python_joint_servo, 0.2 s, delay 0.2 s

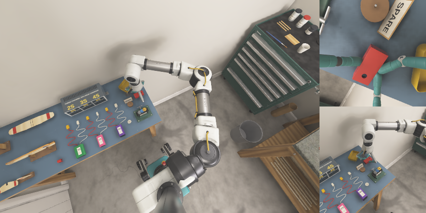R joints 93 40 -83 92 -97 93 -124, 586 -130 -13, 6 -1 -100, 100 -7 6, 23, tips 0 -25 165, 6 13 162, -6 13 162. Torso joints 252. Camera 138 -36 890, 31 -18 -93, -51 -86 0
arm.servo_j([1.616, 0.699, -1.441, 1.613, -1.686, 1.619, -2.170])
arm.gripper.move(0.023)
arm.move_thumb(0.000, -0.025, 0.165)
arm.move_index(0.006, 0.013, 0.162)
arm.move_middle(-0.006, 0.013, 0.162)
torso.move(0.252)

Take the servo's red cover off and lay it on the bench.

arm.servo_j([1.613, 0.701, -1.443, 1.615, -1.692, 1.613, -2.168])
arm.gripper.move(0.008)
arm.move_thumb(0.000, 0.002, 0.149)
arm.move_index(-0.008, -0.003, 0.149)
arm.move_middle(0.008, -0.003, 0.149)
